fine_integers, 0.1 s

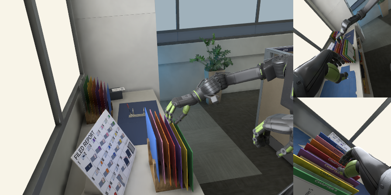R 616 -129 287, 42 0 -91, 91 0 42, 12, tips 15 33 125, 21 60 125, 4 60 125, -12 61 122, -28 63 109. L 441 274 392, 9 -23 -97, -33 91 -25, 29, tips 15 -25 124, 21 -69 125, 4 -69 125, -12 -70 122, -27 -72 109. Base. Camera 834 741 775, -11 -92 -38, -99 15 -7
61577,-12853,28691,19789,19831,4348,1171,1507,3349,12453,2098,6005,12525,405,6035,12511,-1249,6059,12189,-2778,6260,10942,44110,27383,39155,-5398,30224,-3833,2929,1482,-2474,12447,2098,-6900,12541,406,-6906,12522,-1241,-6962,12167,-2726,-7158,10927,0,0,0

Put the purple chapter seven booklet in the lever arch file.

61821,-12809,28182,19840,19865,4357,1120,1511,3360,12452,2096,6000,12573,406,5977,12561,-1250,6055,12191,-2773,6258,10943,44134,27394,39143,-5403,30223,-3827,2891,1475,-2483,12449,2094,-6812,12557,409,-6942,12525,-1244,-7030,12173,-2719,-7142,10926,13,-22,0
